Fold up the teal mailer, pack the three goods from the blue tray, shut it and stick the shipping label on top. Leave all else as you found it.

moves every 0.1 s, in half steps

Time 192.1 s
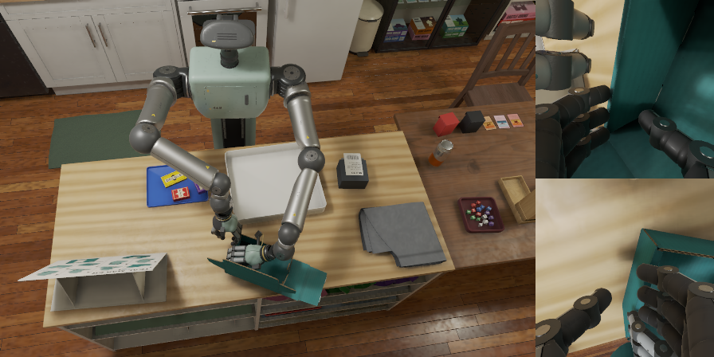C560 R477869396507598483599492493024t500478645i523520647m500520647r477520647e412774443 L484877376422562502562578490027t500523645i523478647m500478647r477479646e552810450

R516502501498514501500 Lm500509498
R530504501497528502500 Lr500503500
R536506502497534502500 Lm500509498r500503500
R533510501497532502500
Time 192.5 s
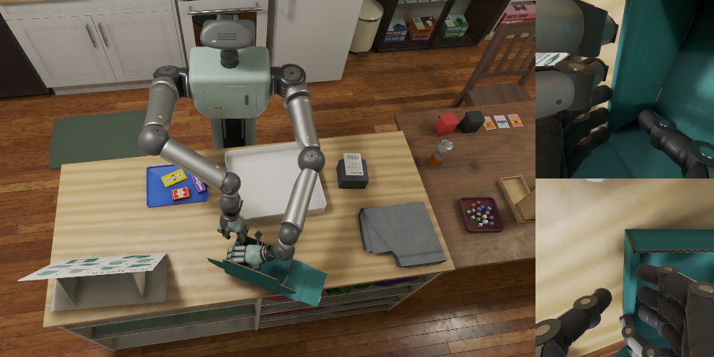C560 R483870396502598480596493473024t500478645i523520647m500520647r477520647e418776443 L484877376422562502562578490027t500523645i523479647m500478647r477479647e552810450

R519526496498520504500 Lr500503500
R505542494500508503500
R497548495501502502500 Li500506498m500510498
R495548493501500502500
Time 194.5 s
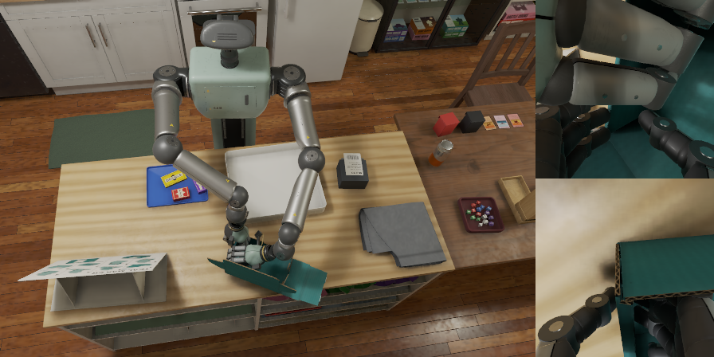C560 R484887393497598481595497468005t500488645i523511647m500511647r477511647e428787441 L484877375422562501562578490026t500523645i523479646m500479647r477480646e553811450

Rt500523486i500483493m500483493r500484493 Lr500501500
Ri500485494m500485494 Lm500511497
Rr500486494
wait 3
Lr500501500
Lr500501500
Lr500500501
hold
hold
L499496506
L500478507
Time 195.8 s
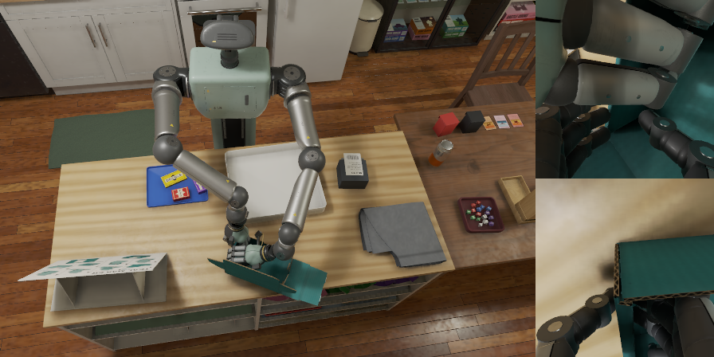C560 R485887393497598481595497468004t500489644i523510646m500510646r477510646e428787441 L484876376422563501562578491025t500523645i523480646m500480646r477480647e553810450

L511466512500498497500i500505499m500510497
R494500502t500520489i500488496m500488496r500487495 L524462517i500499501m500502499r500500499
R475500506497492495500t500516492i500491497m500490497r500490496 L536466523500496500500i500496501m500493502
R454500508496482491500 L538474529500494500500i500495501m500491502
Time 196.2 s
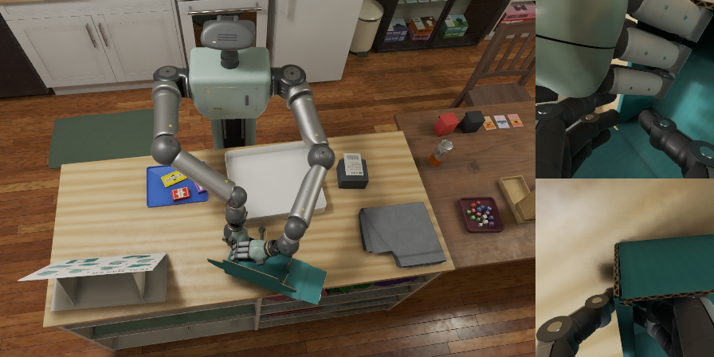C560 R483887393499598480595495470004t500488644i523510647m500510647r477510647e424786441 L489869378423563500563577492018t500523645i523483646m500487644r477480647e563808453

R444500508496476488500t500518490i500490495m500489495r500489495 L520486542500492500500m500493502
R444500508498476487500t500521488i500488495m500488494r500487494 L494494553500490500500m500496501
R446500507498478487500t500523487i500487495m500486494r500486494 L480500558500490500500
R447498505498478487500t500520489i500489495m500488495r500487494 L474500557500490500500
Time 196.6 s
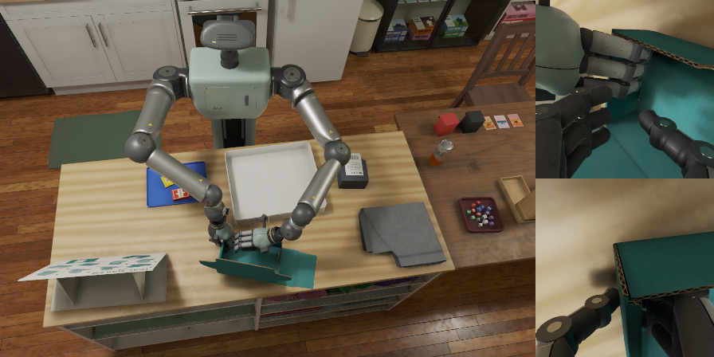C560 R471887395511597479598486487003t500489644i523510647m500510647r477510647e403785442 L490868388423564494564577496025t500523645i523479646m500480646r477479646e579813461

R449498504498478487500t500515493i500491497m500490497r500490496e421500517 L471502555500490500500
R450498506498478487500i500491496m500490496e428500519 L473504551500490500500
R452498505500478486500e432504521 L483500532500494500500
R456498504501478487500i500490496r500489495
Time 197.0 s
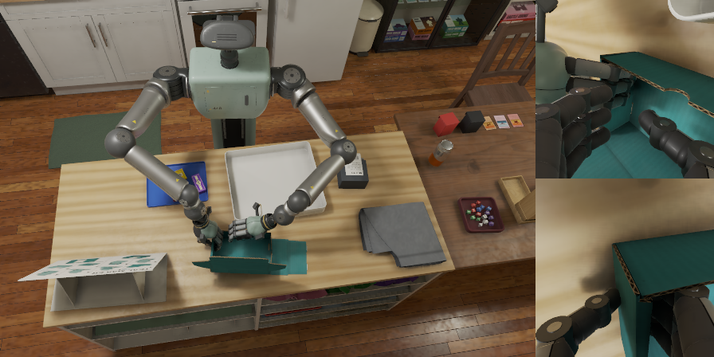C560 R460888396524595482597476503004t500489644i523510647m500510647r477511647e387785446 L485868398424564489565576501026t500523645i523479646m500480646r477479646e585818466

R471498501499486491500
L500500503
R500498503500500500500
hold
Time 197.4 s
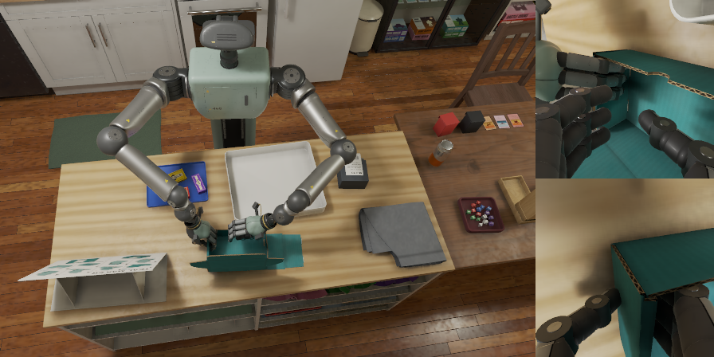C560 R457888396529594483596473510004t500489644i523510647m500510647r477511647e382785448 L485868398424564489564576501026t500523645i523479646m500480646r477479646e585818466

hold
hold
hold
L500498500
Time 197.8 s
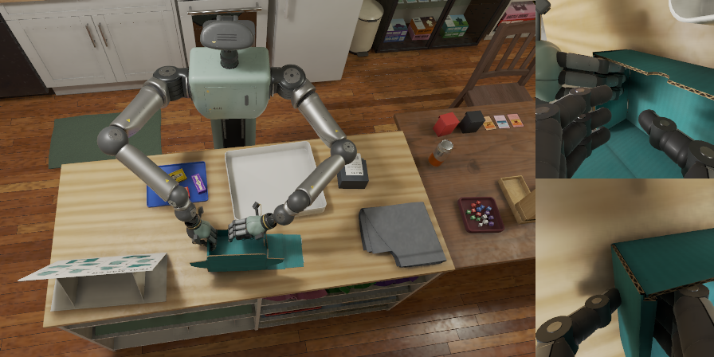C560 R457887396528594483596473509004t500489644i523510647m500510647r477511647e382785448 L485868398424564489564576501026t500523645i523479646m500480646r477479646e585818466

hold
hold
hold
L500524503
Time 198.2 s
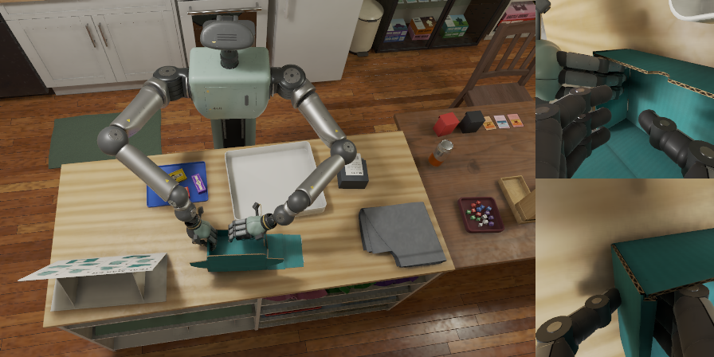C560 R457887396528594483596473509004t500489644i523510647m500510647r477511647e382785448 L485869398424564489564577501026t500523645i523479646m500479646r477479646e585818466

L500550503e492516499
L501556504
L500546507
L499530516
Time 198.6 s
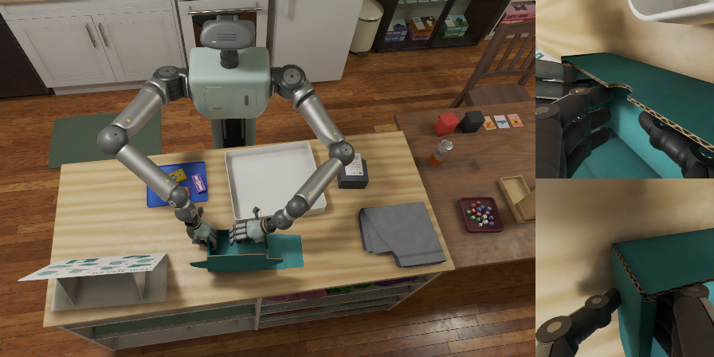C560 R457888396528594483596473509004t500489644i523510647m500510647r477511647e382785448 L485880399424564489564576501026t500523645i523479646m500479646r477479646e584822467

L498510518
Rm500489495r500488494 L498500521
L498498518
Rt500517492i500490495m500487494r500485493 L499498513
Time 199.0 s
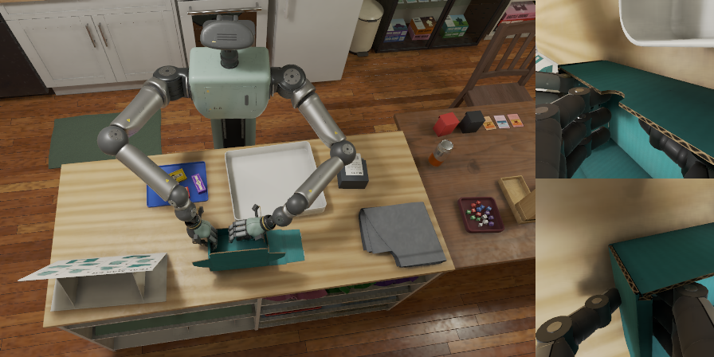C560 R457887396528594483596473510004t500489644i523509647m500510647r477512647e382785448 L484881402424564489564576501026t500523645i523479647m500479646r477479646e586824469

Rt500519491i500489495m500486494r500483492
Rt500521489i500488494m500485493r500482491
hold
R500498503501502502500t500522488
R501498502499502513500i500487494m500484493r500481491 Li500501500
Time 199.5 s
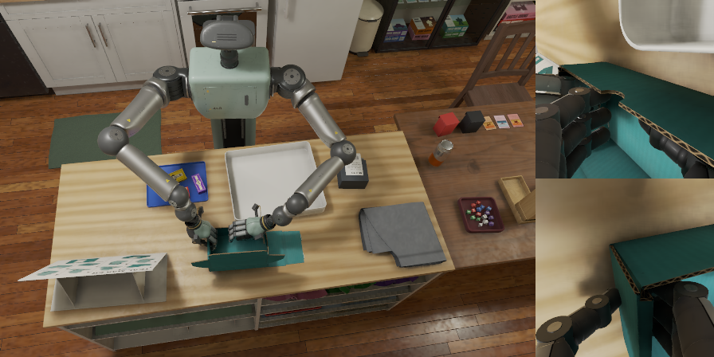C560 R457888396526595484596475509003t500489644i523509647m500510647r477511647e382785448 L484881402424564489564576501026t500523645i523479647m500479646r477479646e586824469

R504500502497500524500
R507502503496500530500
R505504504496500530500
R504506502498500528500
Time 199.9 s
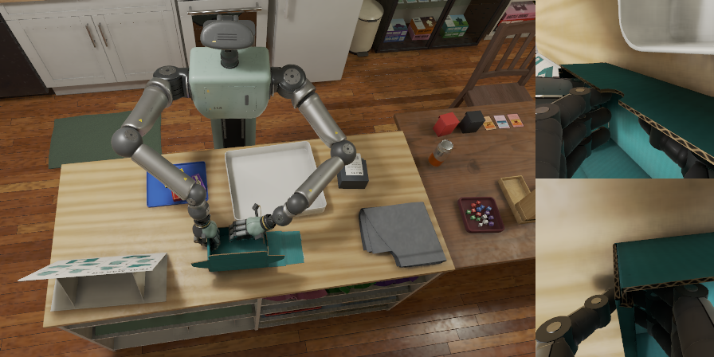C560 R457888396506598481599495510003t500488644i523509646m500509647r477509646e395781444 L485881402424564489564576501026t500523645i523479647m500479646r477479646e586824469

R502508503498502528500t500523487r500484492
R502512503498502528500
R502514503499500526500
R500512503500500517500t500525487i500489496m500487495r500487495
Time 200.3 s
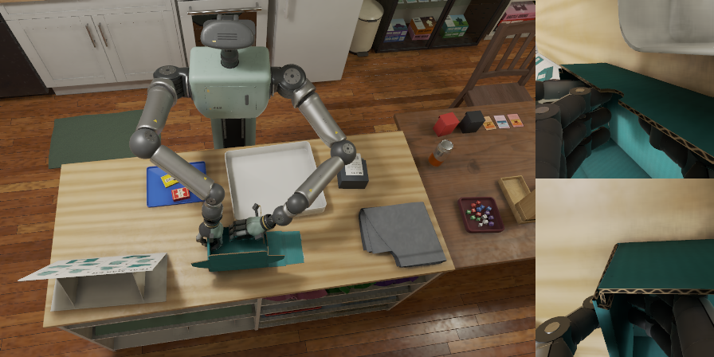C560 R458888396488597480598514509004t500486644i523508646m500507646r477507645e410780442 L485881402424564489564577501026t500523645i523479647m500479646r477479646e586824469

hold
hold
hold
R495510503500498490500m500489496r500489495 L498486484
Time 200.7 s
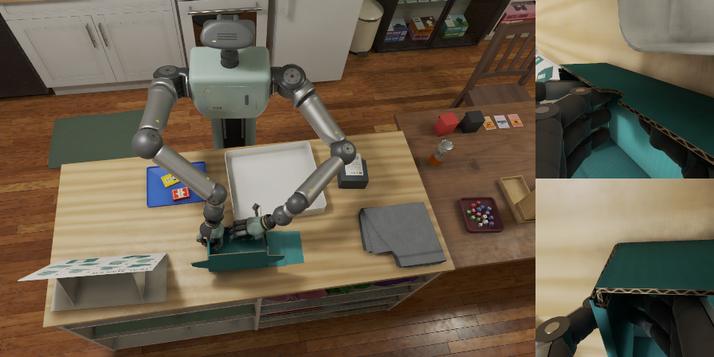C560 R458888396487597480598515509004t500486645i523508646m500507646r477507645e412780442 L485881402424564489564577501026t500523645i523479647m500479646r477479646e586824469

R492508503502498482500 L500472466
R492506503501500477500t500524488i500491497m500490496r500490496e443504506 L492468454
R492504503503500476500 L484472450
R494502502504500478500r500489495 L476474449
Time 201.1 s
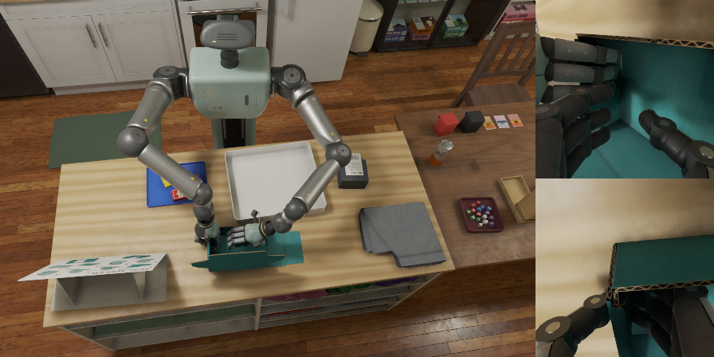C560 R458888396504598481600498510004t500487644i523508646m500509646r477509646e401780443 L483874391424564489564577501026t500523645i523479647m500479646r477479646e580820464

R494502502502500479500i500490496r500488494 L472476446
R495502503500500486500t500522489 L467480450
Rr500487494 L462482453
R500502503 L456492470
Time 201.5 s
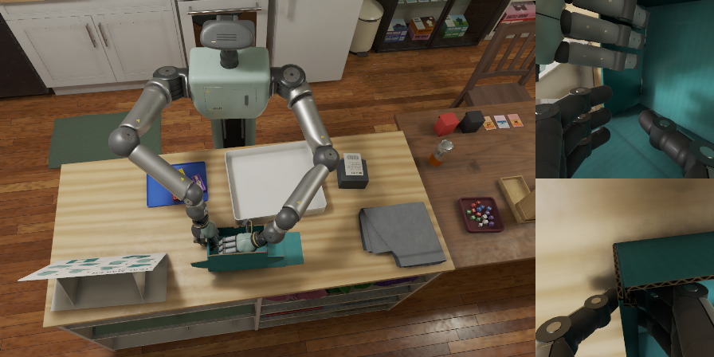C560 R457888396512598481599490510004t500488644i523509647m500509647r477510646e393782445 L475871380424564489564577501026t500523645i523479647m500479646r477479646e567816456

L454504486
L450508496
L453508499
L471504501
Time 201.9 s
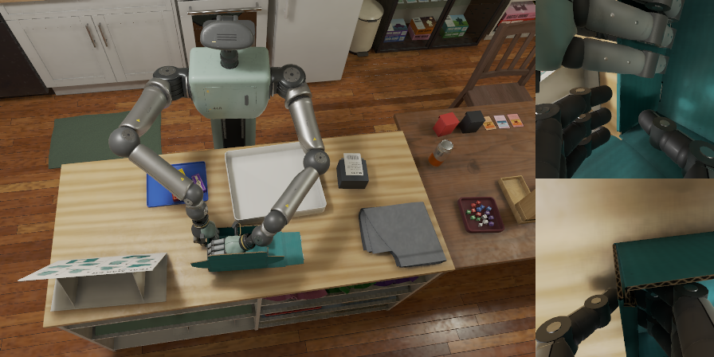C560 R457888396512598481599490510004t500488644i523509647m500509647r477510646e393782445 L465873379424564489564577501026t500523645i523479647m500479646r477479646e558816453

L491500501
L501498502
hold
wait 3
L502498503
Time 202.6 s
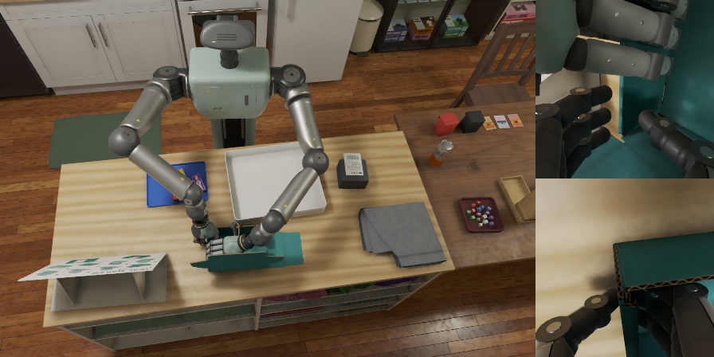C560 R457888396512598481599490510004t500488644i523509647m500509647r477510646e393782445 L465873379424564489564577501026t500523645i523479647m500479646r477479646e557816452

hold
hold
hold
L500514503
L500528503
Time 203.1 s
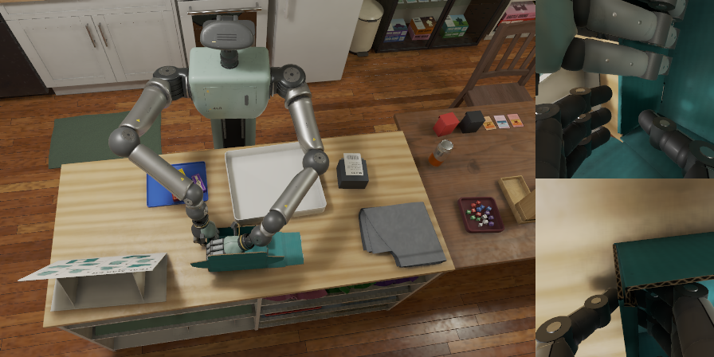C560 R457888396512598481599490510004t500488644i523509647m500509647r477510646e393782445 L465874379424564489564577501026t500523645i523479647m500479646r477479646e557817452

R500504503501500502500 L504530502
R502504503502500506500 L507524503
R502506503500500507500 L510528503i500502500
R502508503499500508500 L512534504r500501500
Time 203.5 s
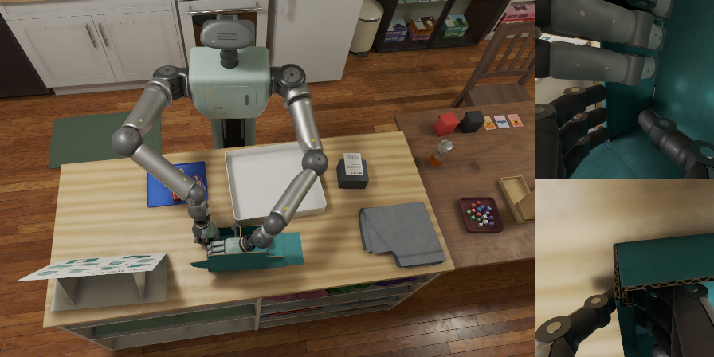C560 R457888396508598482599494509004t500488644i523509647m500509647r477510646e396781444 L466877379423563489563578500030t500523645i523473647m500475647r477477647e557819453

R502508503499500508500 L513540505i500507499m500505500
R502510503500500507500 L513544505i500511498m500508499r500505499
L511542505i500515498m500511498r500508499
Li500518497m500514497r500511498
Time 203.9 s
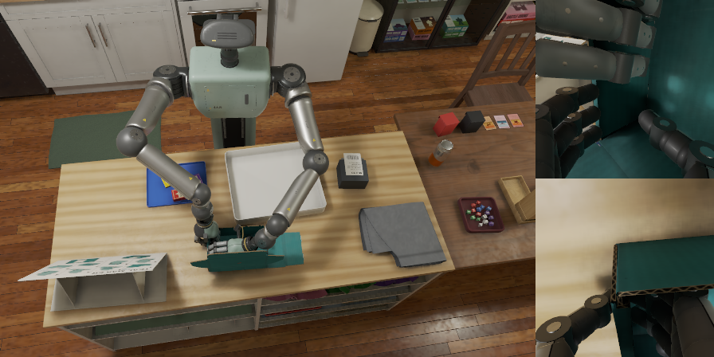C560 R457888396503598480600499509004t500488644i523509647m500509647r477510646e399781443 L467879379421561489561579500036t500523645i523467648m500469648r477470648e558821454

Li500521497m500517497r500514498
Li500523496m500519496r500516497
Rt500520490m500487494 Li500525495m500521496r500517497
L505536504502498489500i500527494m500522495r500518496
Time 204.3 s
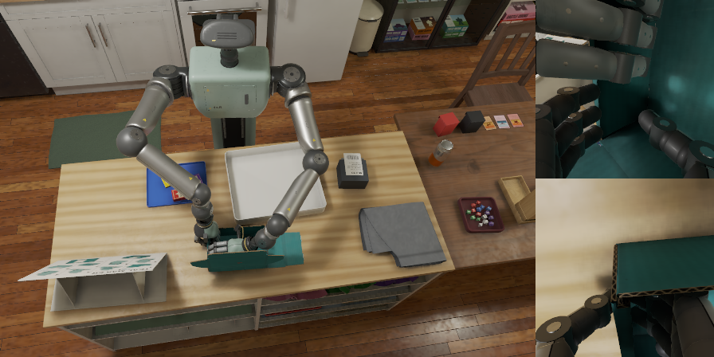C560 R457888396503598480600499509004t500488644i523509647m500509647r477510646e399781443 L467879379421560489561579499035t500523645i523469648m500470648r477472648e558821454

L502524503t500497500i500507498m500507498r500506498
L498502504502498489500t500498499e497482495
L499474506499500491500
L506448508495500493500t500502500i500506499r500503499
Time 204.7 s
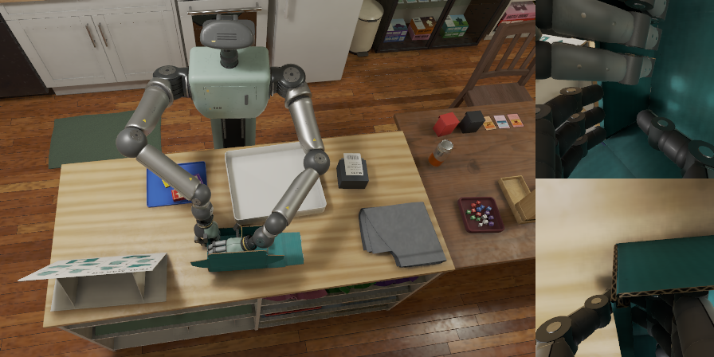C560 R457888395503598481600498509003t500489644i523509647m500510647r477510646e399781443 L467877379423563488564577500028t500521644i523473647m500475647r477476646e559818453

R501508504t500510496i500494498m500493497r500493497 L525430514t500504501m500502500
Rt500499500i500499500m500499500r500499500 L552428522t500505500
Ri500501500m500501500r500501500 L574440528502500499500t500504500m500499500r500499500
L587456536503500498500
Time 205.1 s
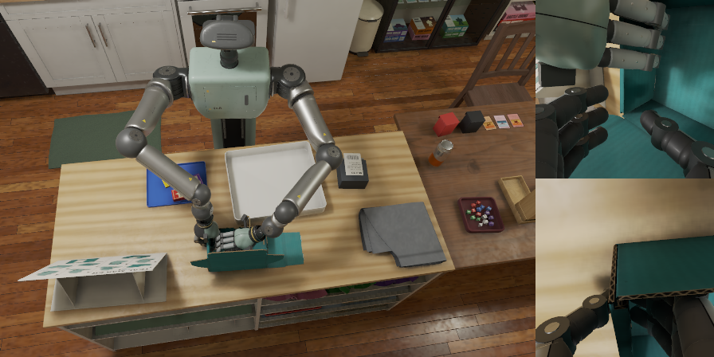C560 R457888396503598481600498509007t500486644i523510647m500510647r477510647e399781443 L477862383425564487565576499031t500525645i523476646m500476647r477477646e572812457

R502504503501500502500 L589470540505500497500
R504500502504500502500t500501500 L591470541
R506498501505500504500t500498500i500503500m500503500r500503500 L591472541502500496500
R504498499506500505500t500493500i500510500m500510500r500508500 L593474542504498495500e560474543
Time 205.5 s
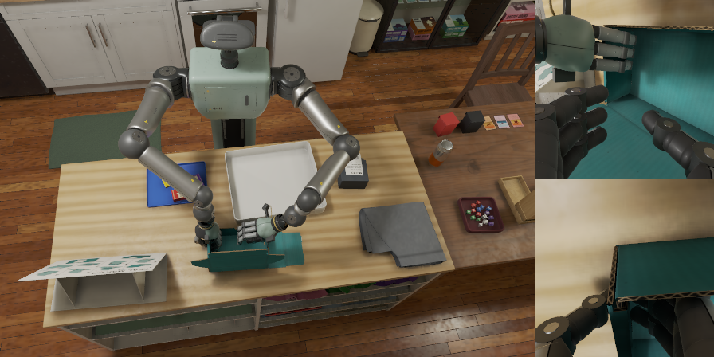C560 R458889395501599483600500509009t500486644i523512647m500512647r477512647e402781443 L497856392426567488567574501033t500526645i523476646m500476646r477476646e588809467

R506498501506500505500t500496500i500505500m500505500r500504500 L594484532505498497500
R503496500506500505500t500494500i500505500m500505500r500505500 L600504520505500497500
R503496498506500505500t500497500i500501499m500501499r500502500 L601518511505500494500
R503498498508500504500t500494500i500504499m500504499r500505500 L605522509
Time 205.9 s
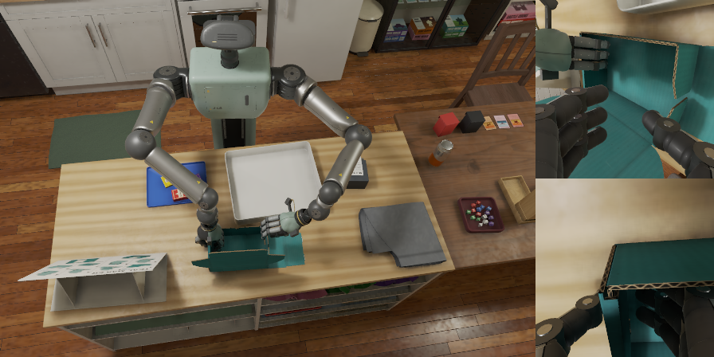C560 R459888395497599488599504509021t500480644i523518647m500518647r477518647e407781442 L519856397429569489569572505033t500526645i523476646m500476646r477476646e597806475

R504498499506500505500t500496500i500503500m500503500r500503500 L603522510504498495500
R503498500506500505500t500494500i500506500m500506500r500506500 L605522509505498494500
R504498502506500505500t500496500i500503500m500503500r500503500 L599534508
R503498500506500505500t500494500i500506500m500506500r500506500 L590560510504500495500
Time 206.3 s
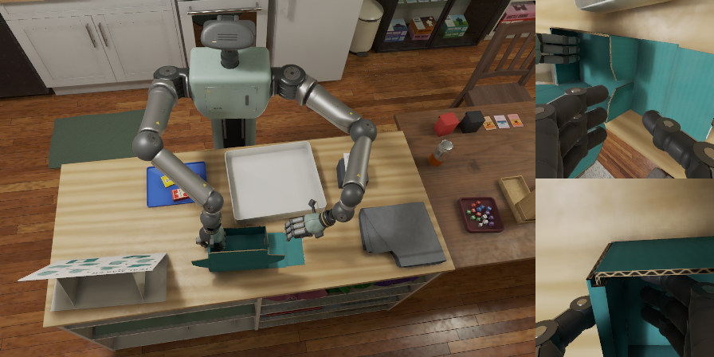C560 R460888395493600494599507510031t500474645i523523646m500523646r477523647e413782441 L542863398431572490571570507033t500526645i523476646m500476646r477476646e602804480

R503502500505500504500i500505500m500505500r500505500 L567580509
R503512500t500497500 L538586505
R501518502 L513568505502498499500e490522490
R500518503 L500530503e493506493
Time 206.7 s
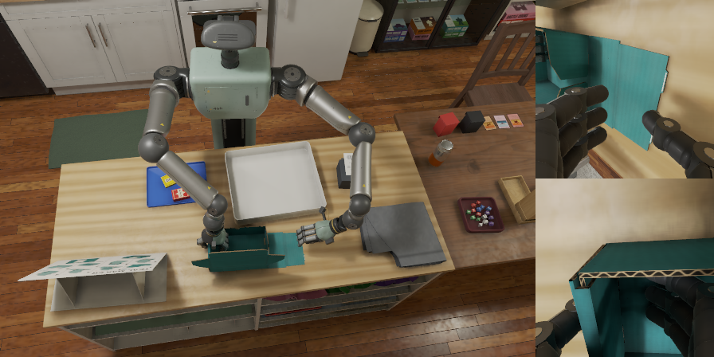C560 R462890394492600496599509510039t500470645i523526646m500527646r477527647e416784441 L553880399432573491572569509033t500526645i523476646m500476646r477476646e601809480

R498518501 L498504501499500498500
R497516502
Ri500504502m500503501
Rr500502501
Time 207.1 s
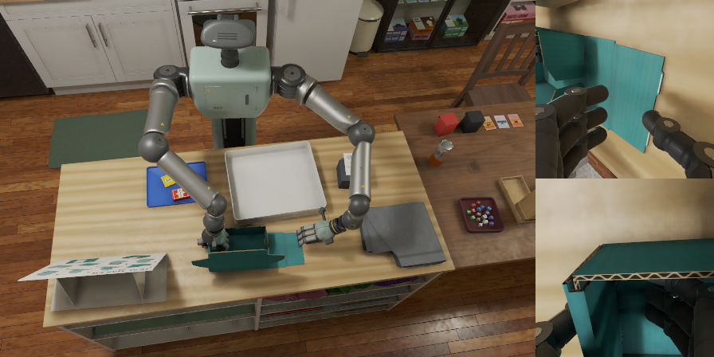C560 R462890395493600496599508510038t500470645i523525645m500525645r477526646e417784441 L553880399432573491573568508033t500526645i523476646m500476646r477476646e601809480

Ri500505503m500504502
Ri500506503r500503501
Rm500505502
Ri500507503r500503501 L496498501
Ri500507503m500506502r500503501
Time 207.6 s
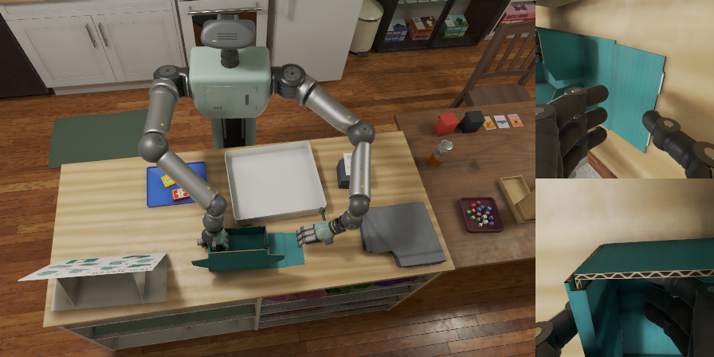C560 R462890395493600496599507510038t500470645i523525645m500526646r477527646e416784441 L552880399432573491573568508033t500526645i523476646m500476646r477476646e601809480

Ri500508503r500504501 L496498501
Rm500506502 L497498500
Ri500509503m500506502
Rm500507502 L498502501
L500514503
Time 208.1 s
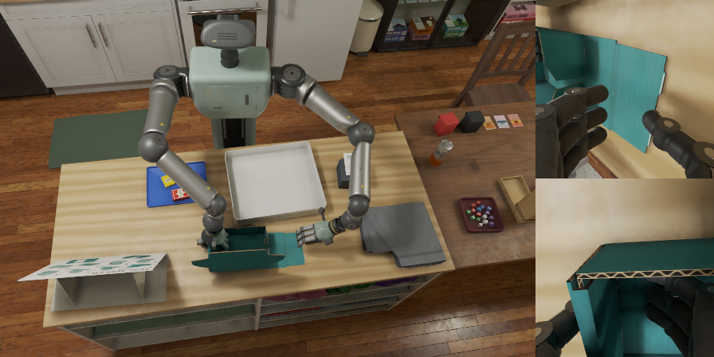C560 R462890395493600496599507510039t500470645i523526646m500527646r477528647e416784441 L552880399432573491573568509033t500526645i523476646m500476646r477476646e601809480

Ri500510503 L503526505
Rm500507502 L499528506
Ri500510503 L492522503
Ri500511504 L484512502
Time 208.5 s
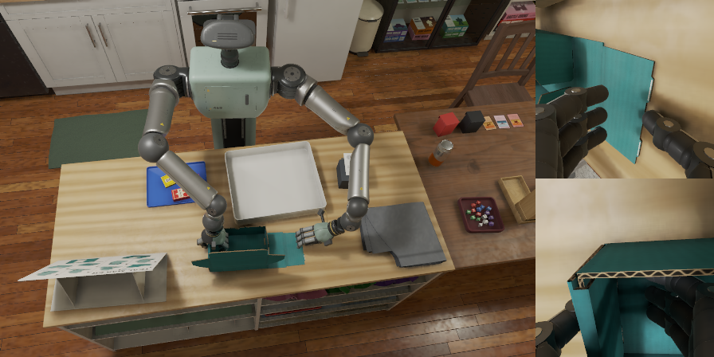C560 R462890394493600497599507510039t500470645i523526646m500527646r477528647e416784441 L552886400432573491573568509033t500526645i523476646m500476646r477476646e600811480

Rm500508502 L480500499
L483484500
Ri500511503 L490470500
Ri500512503r500501500 L489464498t500499500
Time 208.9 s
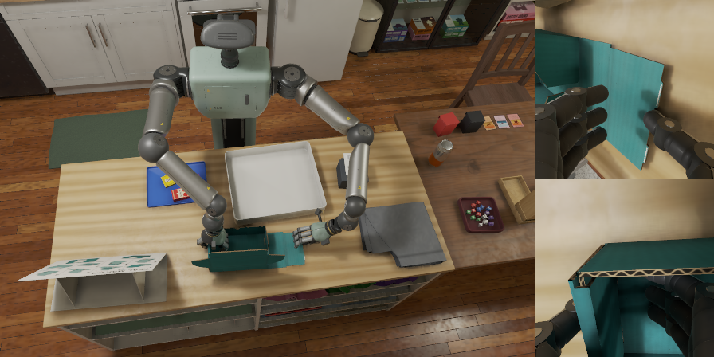C560 R462890394493600497599507510040t500470645i523526647m500527647r477529647e416784441 L550883400432573491573568509034t500528645i523476646m500476646r477476646e601811480

L484464499
Ri500513503r500500499 L479466498
L474468499t500496500
Rr500499500 L467470499
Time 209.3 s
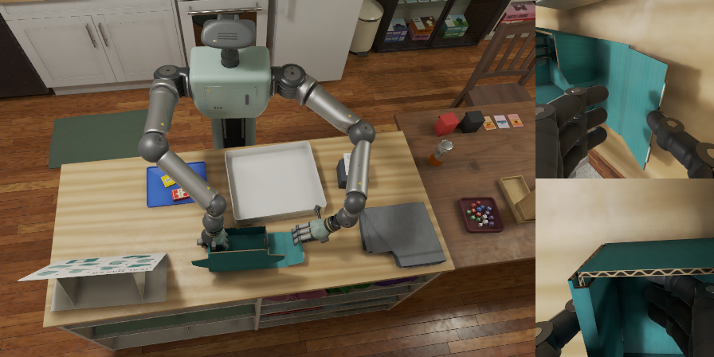C560 R462890394493600497599508510040t500470645i523526647m500527647r477529646e416784441 L547876400433574491573568509037t500531645i523476646m500476646r477476646e601808480

Ri500514503m500508501r500499500 L464472498t500493499
L472484498t500492499
Rr500499500 Lt500492499
Ri500515503
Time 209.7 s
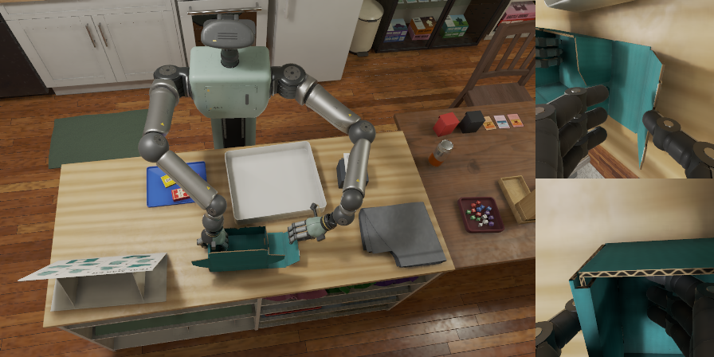C560 R462890394493600497599508510041t500470645i523527647m500529647r477529646e417784441 L543872399433574491573567509032t500525645i523476646m500476646r477476646e601807480

Lt500496500
Rm500506501
Lt500499500
Rm500505501 Lt500501500
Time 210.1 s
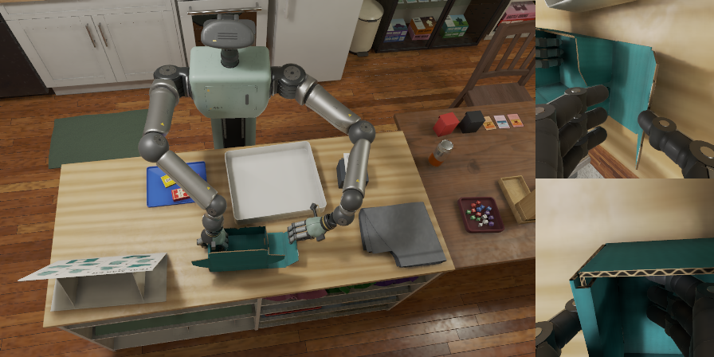C560 R461890394493600497599508510041t500470645i523527647m500529647r477528646e416784441 L543872399433574491573568509029t500522644i523476646m500476646r477476646e601807480

Ri500516502 Lt500502501
Lt500503501
R500518503m500504501 L503502498t500504501
Ri500516503 L522498497498500501500
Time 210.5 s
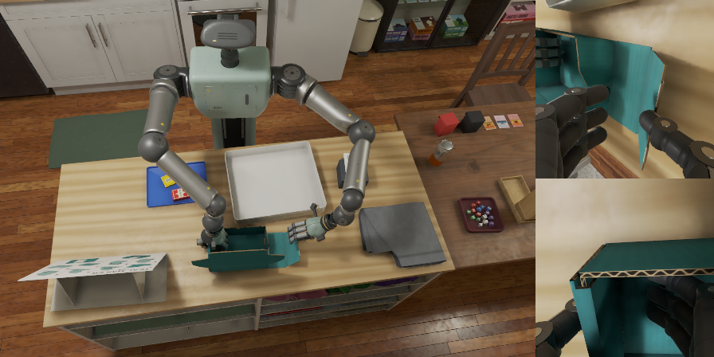C560 R461890394493600497599508510042t500470645i523527646m500530646r477528646e416784441 L544872399433573491573568509031t500524645i523476646m500476646r477476646e601807479

L537508493493496500500
Ri500516503m500503501 L544532489487492502500
Rm500502501 L534556488485492503500
L520566491490494503500
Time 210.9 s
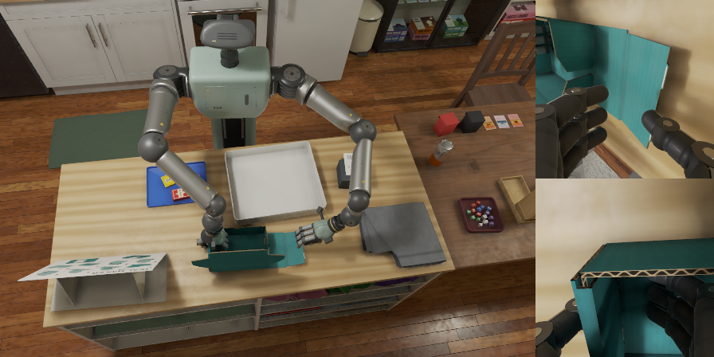C560 R461890394493600497599507510042t500470645i523527646m500530646r477528646e416784441 L552879397432571483572569506032t500526645i523476646m500476646r477476646e604811484

L495552493495496503500
Rm500502501 L462522495498498504500
Ri500517503m500501501 L446488497497500507500
L452460498498500514500
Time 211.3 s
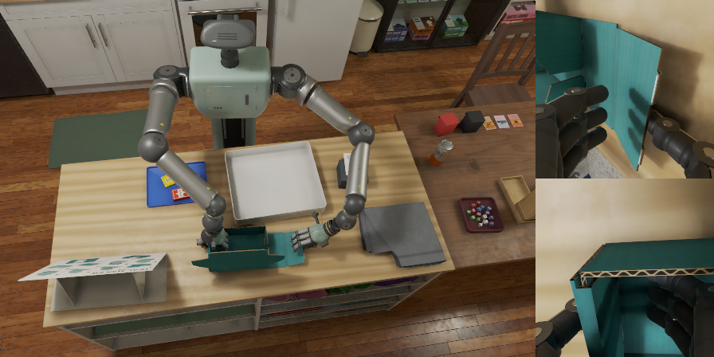C560 R461890394493600497599507510042t500470645i523527646m500529646r477528646e416784441 L546884395430568480569572505033t500526645i523476646m500476646r477476646e603815484

L466444497498500518500
L470438499499500516500e505490504
Rm500500501 L466440497500500510500e502486499
Ri500518503 L456444497500500507500e498490497
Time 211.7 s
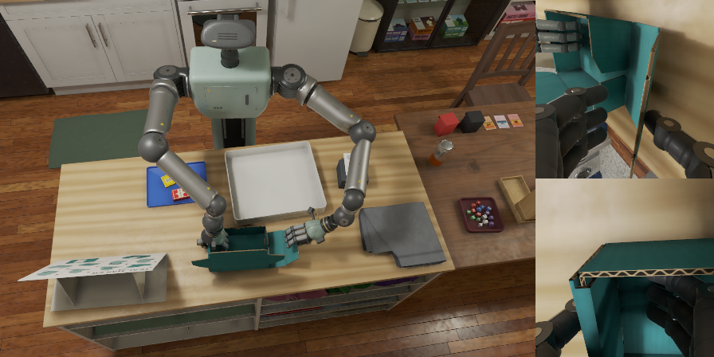C560 R462890394493600497599508510041t500470645i523527646m500529646r477528646e416784441 L539871395423560479561579505034t500527645i523476646m500476646r477476646e604814485

L448450495500500507500
L443456496500500507500
Ri500519503m500499501 L440466496499500506500t500498499
L438474495499500506500
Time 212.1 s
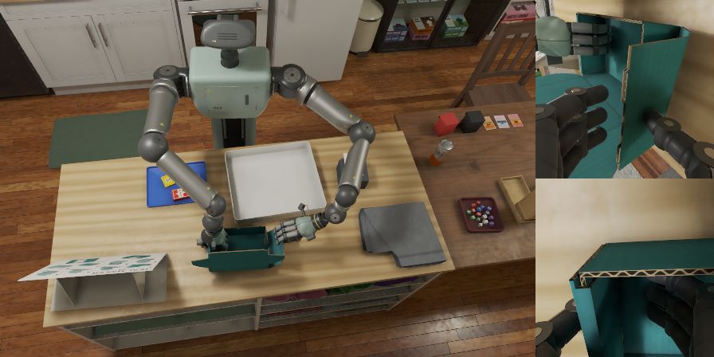C560 R462890394493600497599507510041t500470645i523527646m500529647r477528646e416784441 L528862394420557479557582505034t500527645i523476646m500476646r477476646e603814484

L433482496499500508500
L435492495
L454508498501500504500t500500501i500499500m500499500r500499500
Ri500520503m500499501 L496532501500500503500t500501500
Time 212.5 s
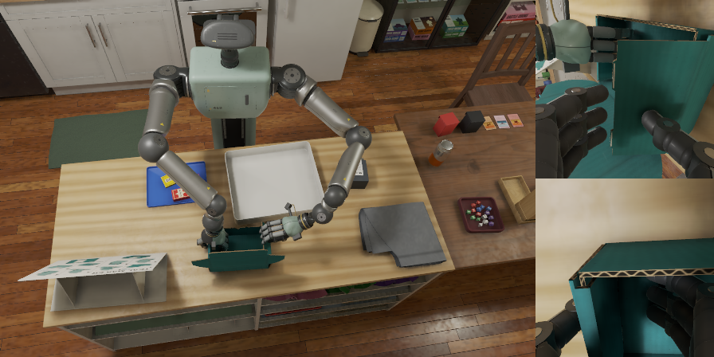C560 R462890394493600497599507510041t500470645i523527646m500529647r477528646e416784441 L515860393418553479554584504032t500525644i523476646m500475646r477476646e600816480

Rm500498501 L524550503t500502500i500498500m500498500r500498500
L534556503t500503500i500499500
Rm500498501 L528560505i500505499
Rm500498501 L515564504t500509503i500513498
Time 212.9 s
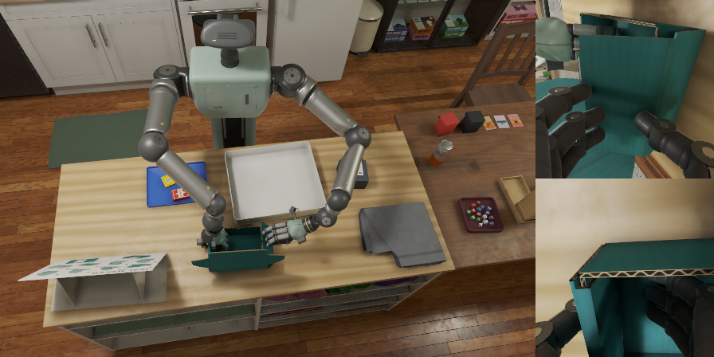C560 R462890395493600496599507510041t500470645i523528647m500529647r477528646e417784441 L521868393417552478552585503026t500517640i523458648m500474647r477474646e601819482

L497560502t500510505i500505498
L477544502504500499500t500509506i500507498m500502500r500502500
L461530501503502498500t500506505i500509498m500507499r500505499
Rm500499500 L461522501503500490500t500521508i500512499m500501500r500501500e486500483
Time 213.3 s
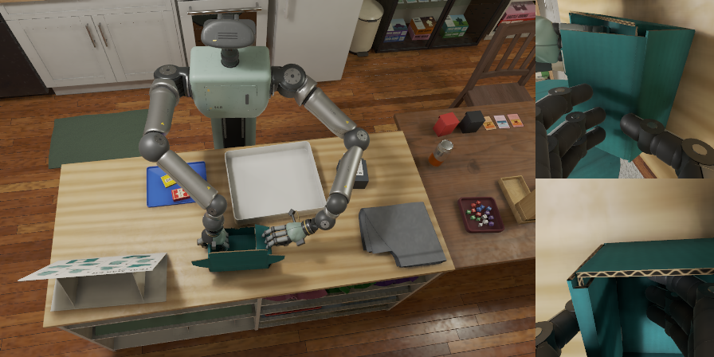C560 R462890394493600497599507510040t500470645i523528647m500528647r477528646e417784441 L519873393417552478552585503011t500504635i523462647m500475646r477476646e599822481

L470518502503500490500t500528510i500512500r500499500e490494485
L480510502501500494500t500532510e493498490
Lt500534510i500505500
Rm500499500 Lt500536510i500504500
